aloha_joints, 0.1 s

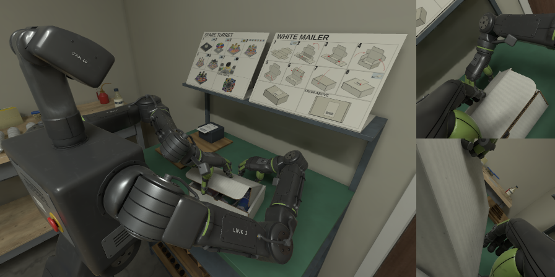R joints 42 35 -21 74 97 -90 -80, 516 -208 942, 11 34 -93, -7 94 33, 43, tips 15 18 125, 21 76 125, 4 76 125, -12 76 122, -28 78 109. L joints 94 -11 -90 112 48 -97 102, 329 -179 1044, 13 -5 -99, -94 32 -14, 96, tips 15 9 124, 21 -102 125, 4 -103 125, -12 -104 122, -28 -103 103. Torso joints 457. Base. Camera -118 -460 1501, 72 51 -48, 57 -82 -1
[1.634, -0.190, -1.579, 1.947, 0.846, -1.701, 1.773, 1.00, 0.015, 0.009, 0.124, 0.021, -0.102, 0.125, 0.004, -0.103, 0.125, -0.012, -0.104, 0.122, -0.028, -0.103, 0.103, 0.726, 0.606, -0.372, 1.283, 1.693, -1.571, -1.399, 0.45, 0.015, 0.018, 0.125, 0.021, 0.076, 0.125, 0.004, 0.076, 0.125, -0.012, 0.076, 0.122, -0.028, 0.078, 0.109, 0.457, 0.000, 0.000, 0.000]

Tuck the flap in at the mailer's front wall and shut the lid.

[1.620, -0.178, -1.612, 1.945, 0.796, -1.680, 1.777, 1.00, 0.015, 0.009, 0.124, 0.021, -0.103, 0.126, 0.004, -0.104, 0.125, -0.012, -0.104, 0.121, -0.028, -0.103, 0.104, 0.699, 0.615, -0.362, 1.310, 1.701, -1.561, -1.398, 0.44, 0.015, 0.018, 0.125, 0.021, 0.076, 0.125, 0.004, 0.075, 0.126, -0.012, 0.076, 0.122, -0.027, 0.078, 0.109, 0.456, 0.000, 0.000, 0.000]
